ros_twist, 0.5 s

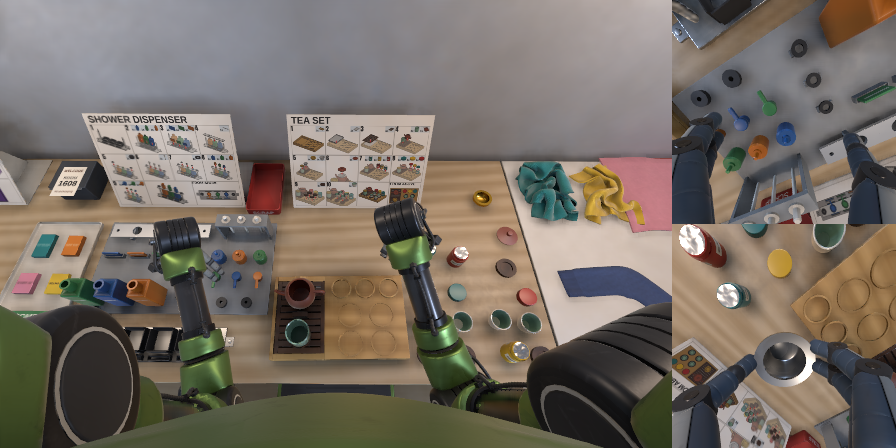R 424 -156 974, 0 -1 -100, -83 55 -1, 56, tips 0 -37 145, 12 35 146, -12 36 147. L 403 371 917, 0 0 -100, 57 82 0, 126, tips 0 75 145, 12 -74 146, -12 -74 146. Base. Head 0 62. Camera 96 0 1694, 47 0 -88, 0 -100 0

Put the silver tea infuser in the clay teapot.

right_twist: {linear: {x: -0.086, y: 0.222, z: -0.002}, angular: {x: 0.00, y: -0.01, z: 0.31}}
right_gripper: {position: 0.041}
right_thumb: {thumb_x: 0.000, thumb_y: 0.000, thumb_z: 0.000}
right_index: {index_x: 0.000, index_y: 0.000, index_z: 0.000}
right_middle: {middle_x: 0.000, middle_y: 0.000, middle_z: 0.000}
left_twist: {linear: {x: 0.000, y: 0.000, z: 0.000}, angular: {x: 0.00, y: 0.00, z: 0.00}}
left_gripper: {position: 0.126}
left_thumb: {thumb_x: 0.000, thumb_y: 0.000, thumb_z: 0.000}
left_index: {index_x: 0.000, index_y: 0.000, index_z: 0.000}
left_middle: {middle_x: 0.000, middle_y: 0.000, middle_z: 0.000}
cmd_vel: {linear: {x: 0.000, y: 0.000}, angular: {z: 0.000}}
head: {pan: 0.00, tilt: 0.00}
